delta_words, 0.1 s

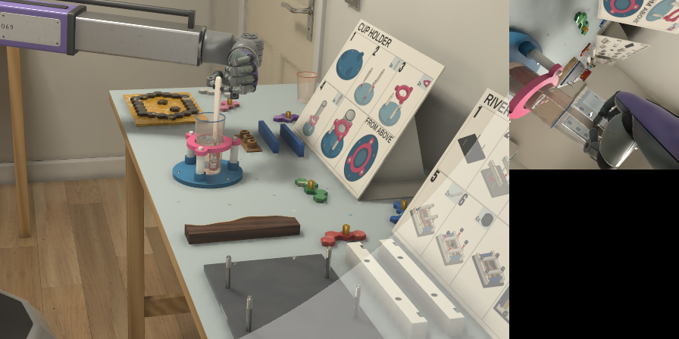R -57 474 1612, -70 2 -71, 71 0 -70, 0, tips 18 37 104, 19 58 104, 7 33 70, -8 29 64, -17 31 56. Base. Camera 659, 2 37 93, 100 -4 0

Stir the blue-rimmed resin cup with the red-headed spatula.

R left 13 away 2 tipaway 0t499502498i501494496m500500500r500500499l501500501
